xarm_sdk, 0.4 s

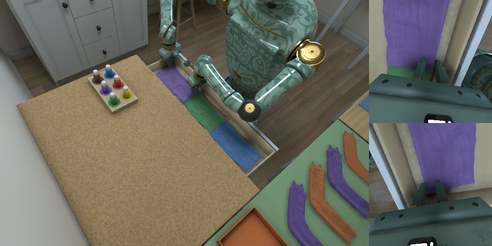R 389 -282 715, -10 18 -98, 99 0 -10, 24. L 384 -85 718, -10 -18 -98, -99 0 10, 24. Base. Camera 992 445 1636, -39 -36 -85, -79 61 11
right.set_servo_cartesian([389.1, -281.8, 715.2, -174.1, -10.2, 89.0])
right.set_gripper_position(187)
left.set_servo_cartesian([383.6, -85.3, 718.4, 174.1, -10.4, -88.8])
left.set_gripper_position(187)
base.move(0.0, 0.0, 0.0)

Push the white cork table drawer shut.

right.set_servo_cartesian([389.8, -280.7, 716.3, -174.1, -10.1, 89.0])
left.set_servo_cartesian([384.0, -85.6, 720.0, 174.1, -10.4, -88.8])
base.move(0.2, 0.2, 0.0)
